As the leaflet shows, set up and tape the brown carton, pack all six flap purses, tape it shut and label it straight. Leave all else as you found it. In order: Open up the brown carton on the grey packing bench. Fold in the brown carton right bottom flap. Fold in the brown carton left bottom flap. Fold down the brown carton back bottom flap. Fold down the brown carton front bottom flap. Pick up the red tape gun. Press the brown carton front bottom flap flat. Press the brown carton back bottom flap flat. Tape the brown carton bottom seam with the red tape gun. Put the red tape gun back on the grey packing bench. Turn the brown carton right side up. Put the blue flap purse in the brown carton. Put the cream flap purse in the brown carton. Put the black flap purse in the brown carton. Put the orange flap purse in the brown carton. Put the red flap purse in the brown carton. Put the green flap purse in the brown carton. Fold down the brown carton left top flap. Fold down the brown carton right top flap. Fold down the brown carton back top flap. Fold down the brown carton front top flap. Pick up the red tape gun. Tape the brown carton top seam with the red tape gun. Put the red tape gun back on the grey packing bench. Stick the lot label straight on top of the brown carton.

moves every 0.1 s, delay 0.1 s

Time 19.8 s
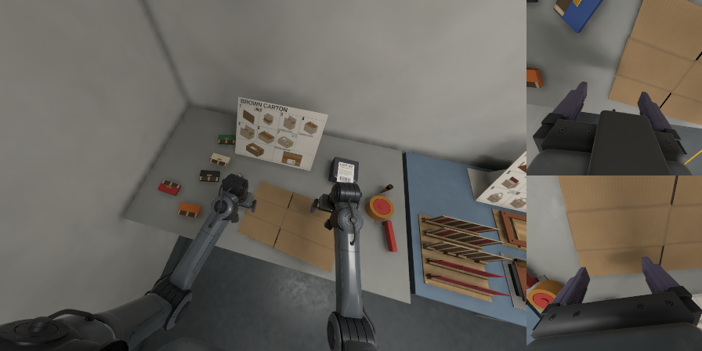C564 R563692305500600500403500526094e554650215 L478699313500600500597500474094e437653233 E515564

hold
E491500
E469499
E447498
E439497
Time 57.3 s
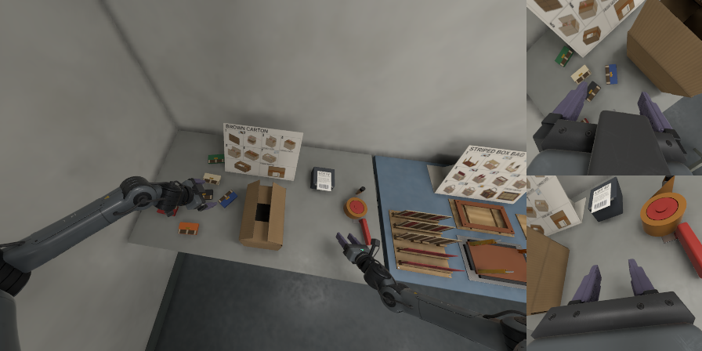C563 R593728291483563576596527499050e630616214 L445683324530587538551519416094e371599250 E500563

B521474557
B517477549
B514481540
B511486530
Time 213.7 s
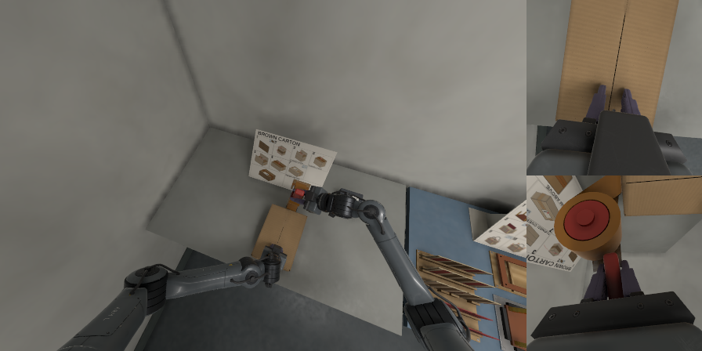C563 R532686324436564542462521410026e602641225 L515731277517590540592500462031e425644242 E500563

R495502484503500499500
R492505477504500499500
R490505472503500499500 L498504500500501501500
R491506475504500498500 L498496505501505500500
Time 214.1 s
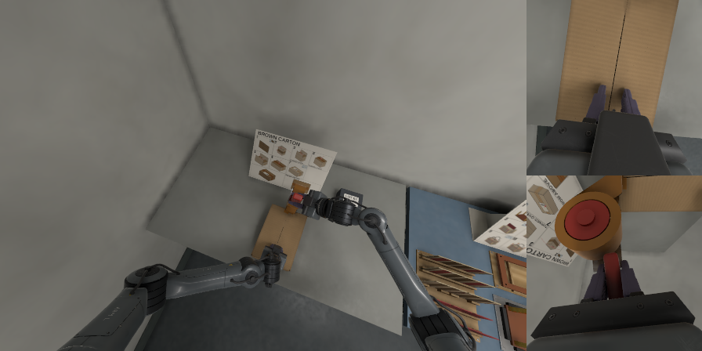C563 R529684318437563545462526411026e603642218 L515732277517590540592500462031e425644242 E500563

R492506480505499497500 L495489511502512499519
R491506481505499498500 L484488516502524499500
R491506479504500498500 L473492515501535499540e461475522
R490507476504500498500 L468497513500540500540e463470525
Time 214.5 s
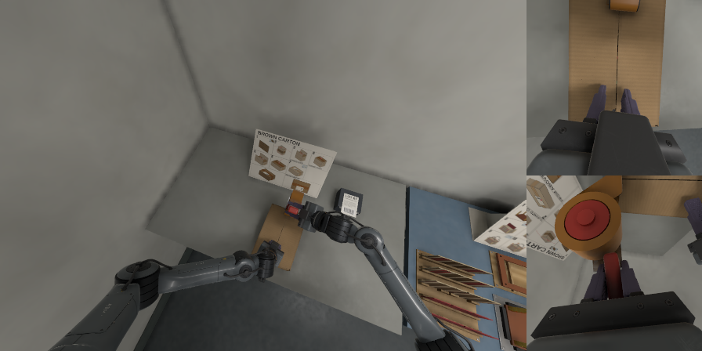C563 R526684309439561551464536414026e604642207 L512728281525589538583500444030e418641246 E500563

R490507476503500498500 L471499511499541500540e474471525
R491507476503500498500 L482501506499541500535e488475525
R490507476503500499500 L490502503499541500500e502479526
R490507475503500499500 L497504500499539500500e513483526
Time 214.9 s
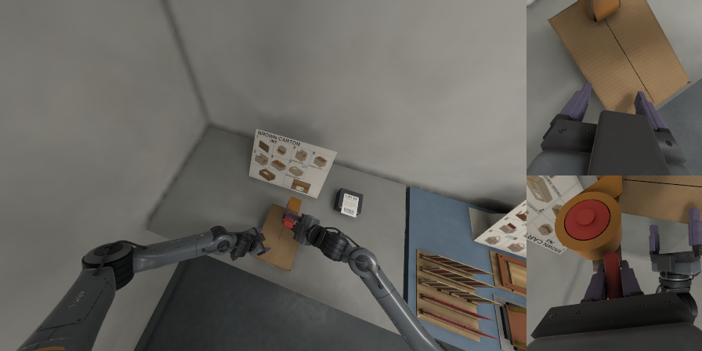C563 R522685300442558556465545418026e603642195 L501728286542589517536501407087e407629257 E500563

R490508475502500499500 L501505499500533500500e519488522
R489508475502500499500 L503506498500520500500
R490509475502500498500 L503508498499509500500
R489508474501499499500 L502510498
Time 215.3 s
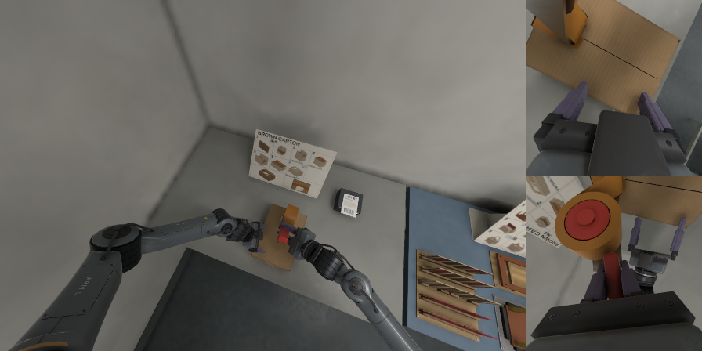C563 R518687290444555561466553422026e600641184 L501730286545589496489501401094e413624265 E500563

R489508473501499499500 L501509499
R486509466502500499500 L501507499
R483510458502500499500
R482510455502500499500e485489467
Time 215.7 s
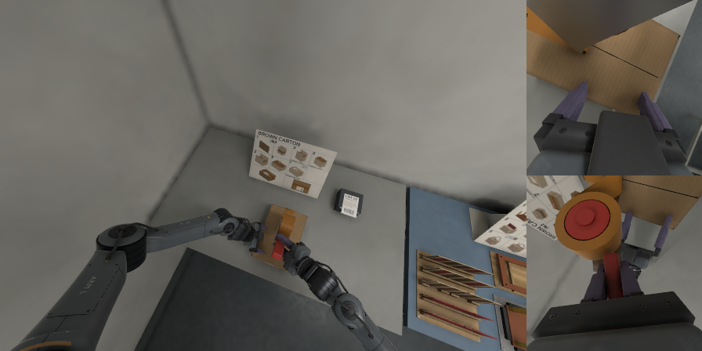C563 R513689278445552566469560426026e597638173 L501732285545589494487500401093e415624265 E500563

R482510455502500499500e485488469 L501507499
R481510454502500499500e487488472
R482511455501499499500e488487476
R482511455501499498500e488487478
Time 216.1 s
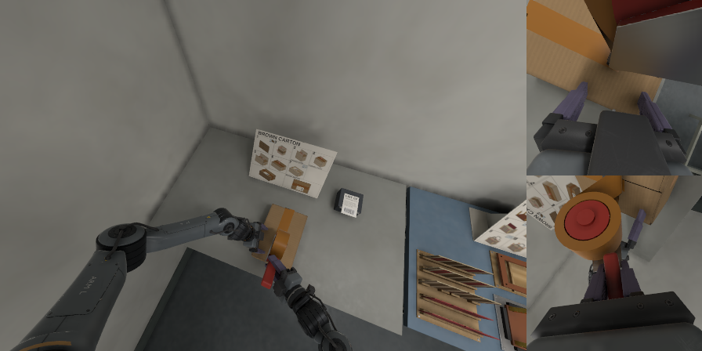C563 R505691260448547571471568433026e591632159 L501731285545589494487500401093e415624266 E500563

R484510459501500499500
R490508474
R497505490496499501500
hold
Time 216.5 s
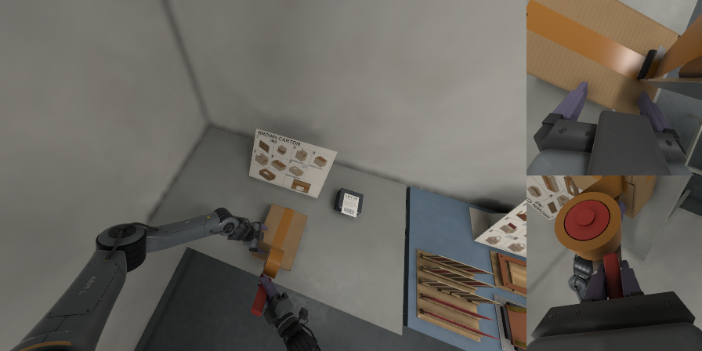C563 R499693245449544574473574438026e586627151 L501731285545589494487500401093e415624266 E500563

hold
R492507483498500501500 L501507499500500500500
R484510469501500499500
R481510463504500498500
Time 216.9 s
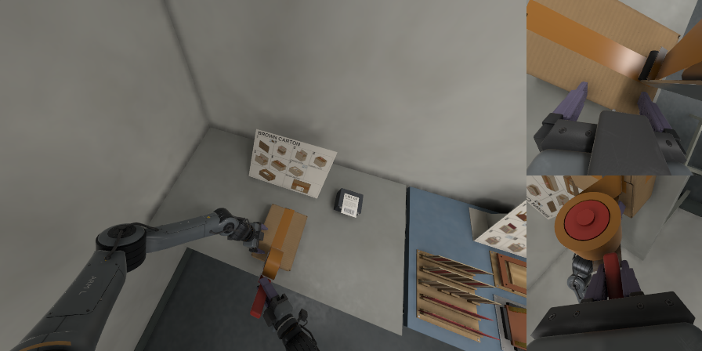C563 R498694243449543575474575439026e586627150 L501731285545589494486500401093e415624265 E500563

R484511467507500497500
R487522472510499495500
R491530479513499494500
R498525492512500495500
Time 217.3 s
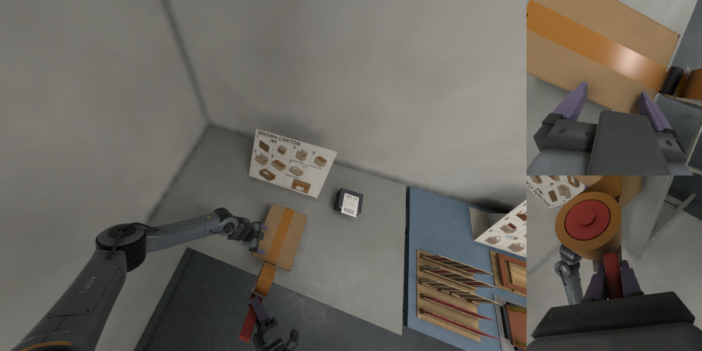C563 R490700229451536579478583449026e578626147 L501731285545589494486500401093e415624266 E500563

R503516501509500496500
R504513505506500497500
R505513506
R504513507
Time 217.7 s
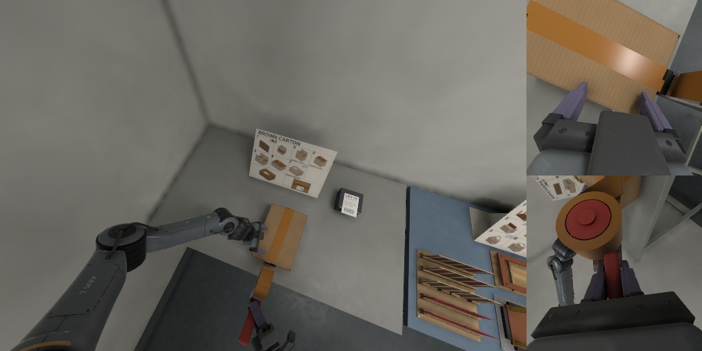C563 R490709226452530583482589458026e573631151 L501731286545589494486500401093e415624266 E500563

R503513506
R503513506
R504512506
R504507506
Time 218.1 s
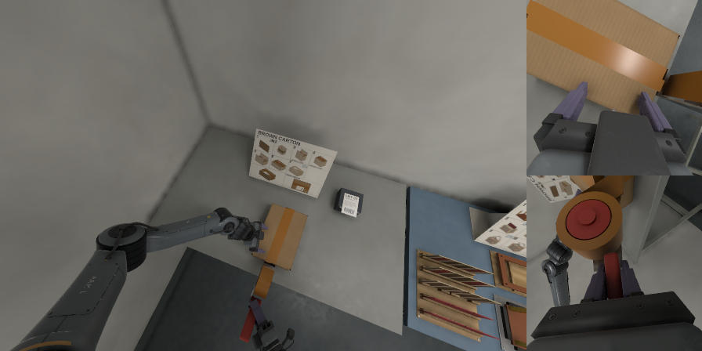C563 R490716227452530583482589458026e571634153 L501731286545589494487500401093e415624266 E500563

hold
hold
hold
R502489497497501501500
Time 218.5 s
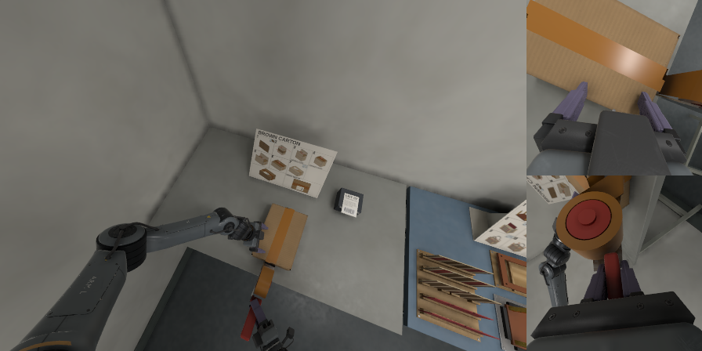C563 R490718227452530582482589458026e570635154 L501731286545589494487500401093e415624266 E500563

R504480487490501504500
R515474475488500505500
R530470473491500504500 L499504499
R541471477492499501500 L493495501
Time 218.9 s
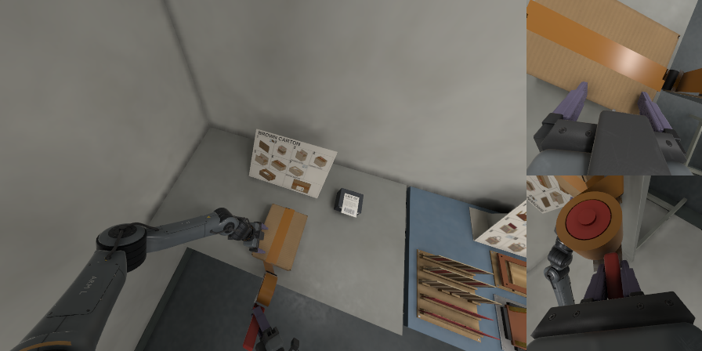C563 R495710220451539578477580445026e577628148 L501731286545589494487500401093e415624266 E500563

R544477484493496497500e551469495 L486483504
R550491500497492488500e554480512 L482472509
R557505514500489481500 L483471509
R560512520501487478500 L489483505
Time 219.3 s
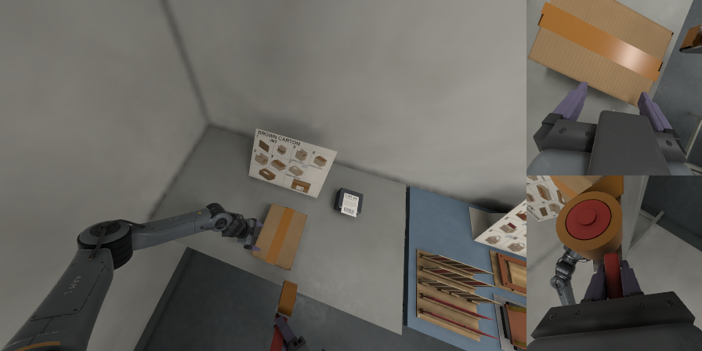C563 R516703216450553569491576436026e599615146 L495723288545589494487500401094e408620266 E500563

R560513521502486478500
R560512521503486478500e543489536 L501500499
R560512522503486478500e541488540
R560512523503487478500
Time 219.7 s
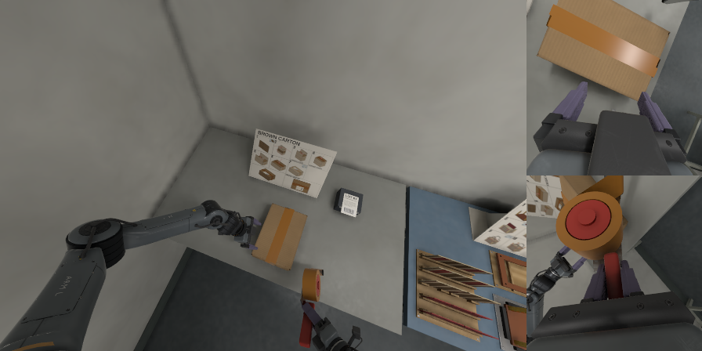C563 R542709225456568559530573439026e619610159 L493720288545589494487500401094e405617267 E500563

R560512523503487479500
R559512523504486479500 L500500500
R559512524505486479500
R559512524505488480500
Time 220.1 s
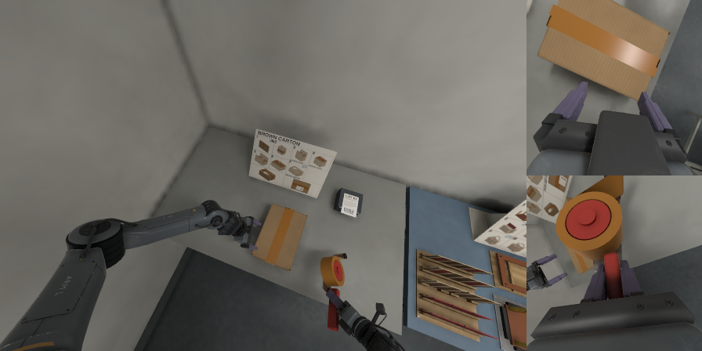C563 R568715235468578554563560451026e633603174 L493720288545589494487500401094e405617267 E500563

R559513524505489481500
R559514525505489482500
R559514525506490482500
R558515524506491482500
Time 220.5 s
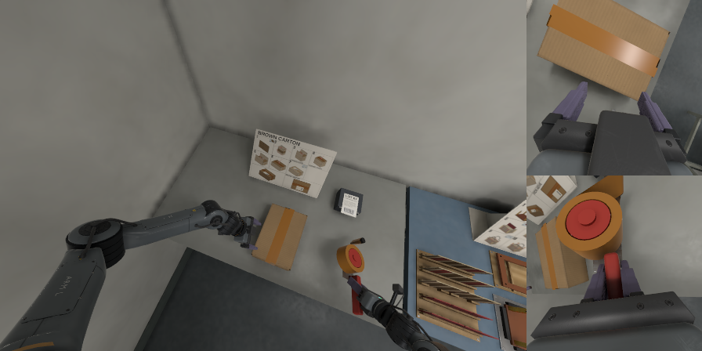C563 R594721246481582554585541468026e638599184 L493720288545589494487500401094e405617267 E500563

R557517523506492483500
R557519523506493484500
R558520522505495485500e490521499
R557522520505497487500
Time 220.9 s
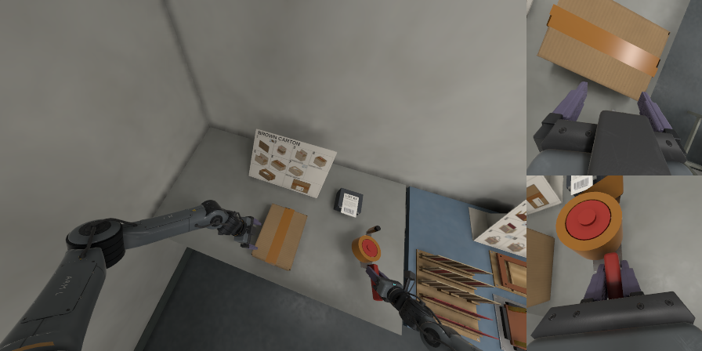C563 R619730256494581559596520482026e637603188 L493720288545589494487500401094e405617267 E500563

R556523519505499488500
R555526518505501489500
R551528515505502490500
R534532509504502493500
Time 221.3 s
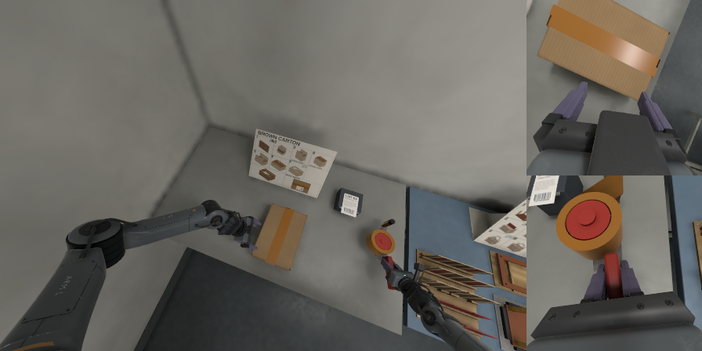C563 R644741264507577563599504484026e631616190 L493720288545589494487500401094e405617267 E500563

R516533504502502497500
R504527501
R501517501501501500524
R501507500
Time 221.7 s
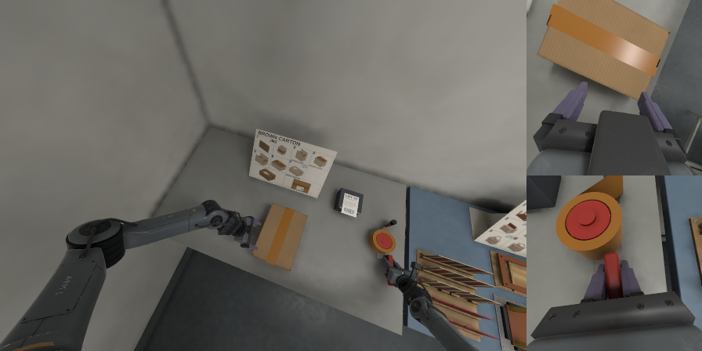C563 R651754266511576564598500482026e619631199 L493720288545589494487500401094e405617267 E500563

hold
R500500499500500500500
hold
R499500500
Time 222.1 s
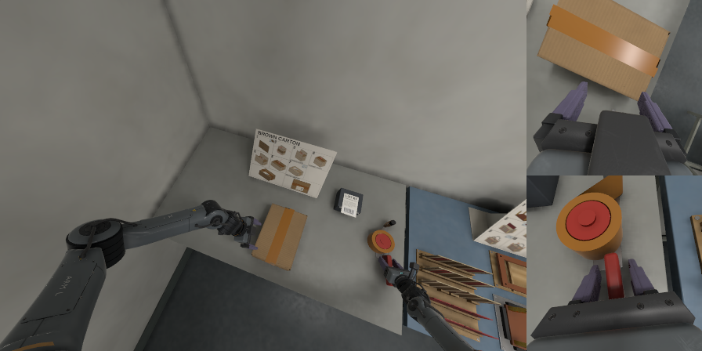C563 R651755266512575565598500482050e617633200 L493720288545589494487500401094e405617267 E500563

hold
hold
hold
R498483485
R495467473501502502474
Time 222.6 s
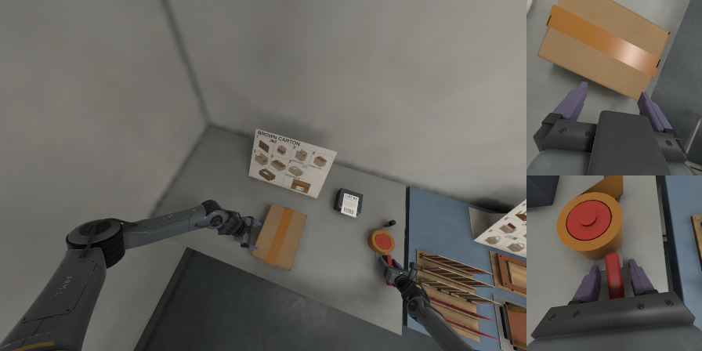C563 R651755266512575565598500482050e617633200 L493720288545589494487500401094e405617267 E500563

R494465475504505510500
R490472491508509518500
R488479504510512521500
R489483510511514522500
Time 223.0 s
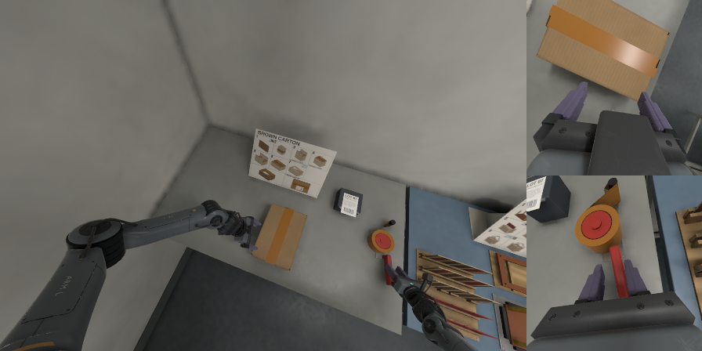C563 R648741258507573568596515475030e627620187 L493720288545589494487500401094e405617267 E500563

R489485517511514523500
R489486521511514522500
R489485527511515521500
R488486531511515521500
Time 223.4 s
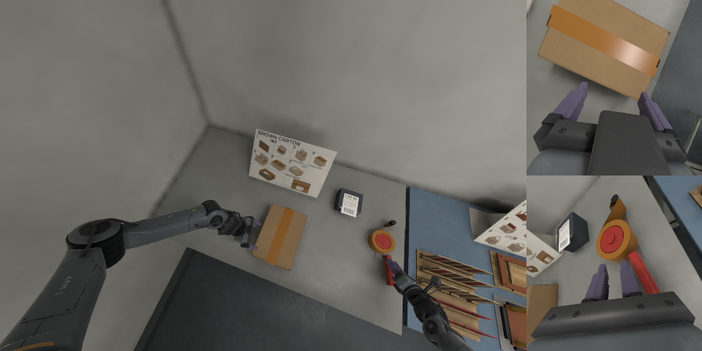C563 R643735265500562579577550461024e624621183 L493720288545589494487500401094e405617267 E500563

R488486537511516520500
R487487541511516520500
R486489545510517520500
R487490549510517519500
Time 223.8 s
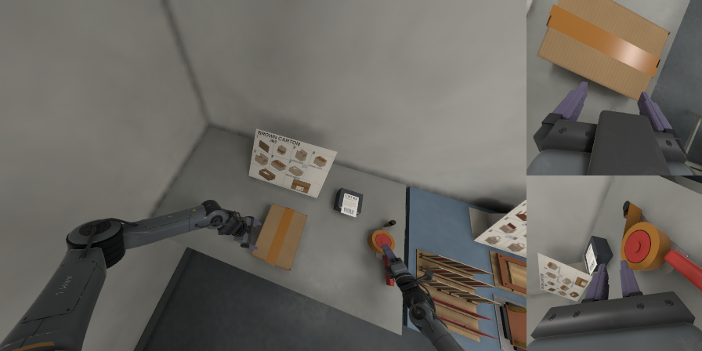C563 R637728280502548588547577457024e618628184 L493720288545589494487500401094e405617267 E500563

R488492553510518519500
R489494550508517518500
R492496531505510511500
R498499510
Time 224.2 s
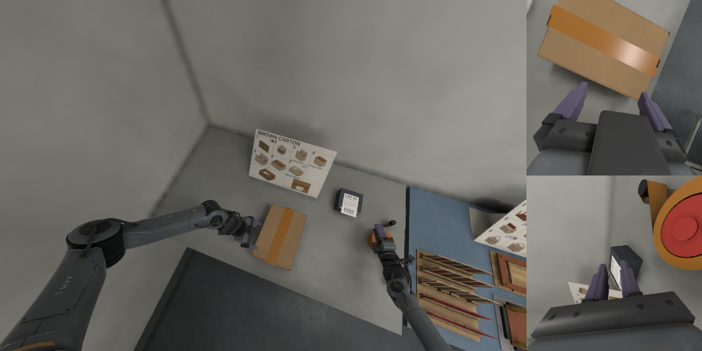C563 R632725303514538592511591461024e607639192 L493720288545589494487500401094e405617267 E500563

hold
R500500499
B500501499
B502508495
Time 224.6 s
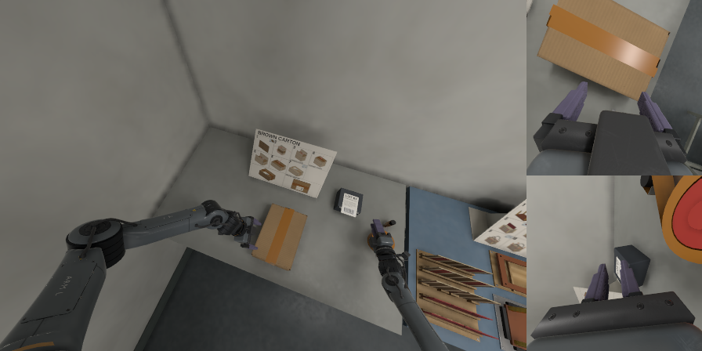C563 R631725305515536592507592462024e605641194 L493720288545589494487500401094e405617267 E500563

B507521488
B511535481
R497501501500501500500 B515546475
B517553471
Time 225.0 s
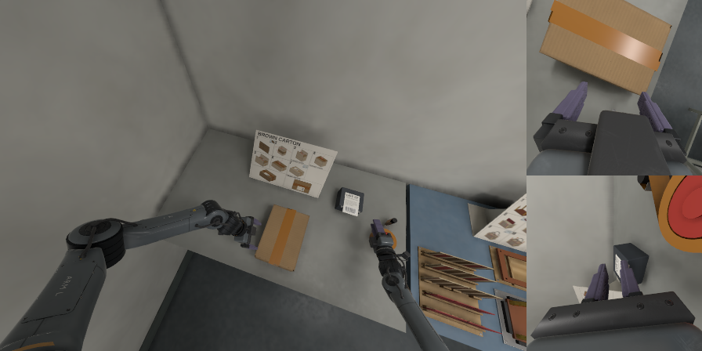C563 R632724305515536592507592462024e605640194 L494720288545589494487500401094e405617267 E500563

R499500501500500500500 B518554469
B517551471
B514543476
B510532482
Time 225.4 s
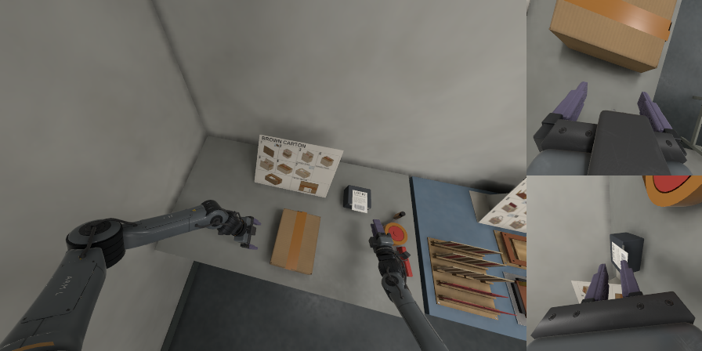C563 R631725305515537592507592462024e605641194 L493720288545589494487500401094e405617267 E500563

B506518489
hold
hold
hold
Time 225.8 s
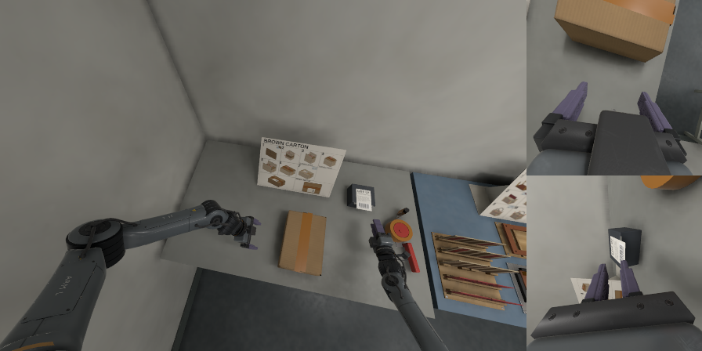C563 R631725305516537592507592462024e605641194 L493720289545589494487500401094e405617267 E500563

hold
hold
hold
hold
R500504500e500504500 L500504500e500504500
